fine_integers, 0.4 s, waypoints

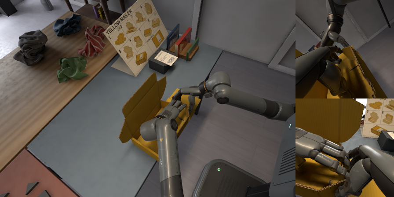R 485 -114 42, 10 54 -84, 99 -15 2, 59, tips 12 -1 123, 27 83 125, 6 65 124, -14 62 121. L 482 -47 30, 1 -28 -96, 3 96 -28, 96, tips 16 29 114, 31 -127 111, 6 -120 116, -19 -120 113. Base. Camera 328 303 794, 36 -42 -83, -84 -53 -10
48493,-11359,4235,-20481,-17723,-6279,5873,1171,-131,12288,2684,8314,12541,560,6470,12442,-1393,6212,12091,48219,-4743,3003,483,30975,-4486,9600,1608,2871,11368,3139,-12668,11071,560,-12006,11645,-1936,-12020,11264,0,0,0

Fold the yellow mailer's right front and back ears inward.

48303,-14855,5594,-20009,-18004,-6869,8200,1740,-1005,12204,2883,10502,12238,560,10092,12458,-1795,10437,12008,48343,-4629,1577,294,31221,-3740,9600,1816,3089,11259,2934,-10831,12007,560,-11971,11689,-1936,-11920,11364,0,0,0
